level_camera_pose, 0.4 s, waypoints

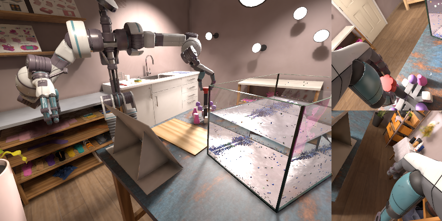R -525 218 643, 0 100 0, 47 0 -88, 119, tips 21 -14 152, 30 130 154, 6 130 155. L 269 227 1039, 0 100 0, -99 0 -16, 44, tips 22 -24 153, 30 -88 155, 6 -89 155. Camera 470, -2 34 94, 100 7 0
R369554411500600500547500412119t500500500i500500500m500500500 L567557510500600500401500484044t500500500i500500500m500500500

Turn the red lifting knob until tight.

L567557510500600500403500523024t504455484i499529490m501516494
